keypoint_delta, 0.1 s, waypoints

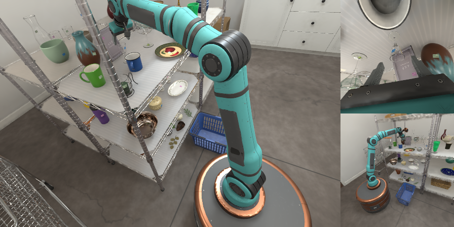R -318 357 937, -35 84 41, -76 0 -65, 75. Camera 1450, -8 73 68, 99 11 0

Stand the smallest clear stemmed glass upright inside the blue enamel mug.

R486535516497500499499500497
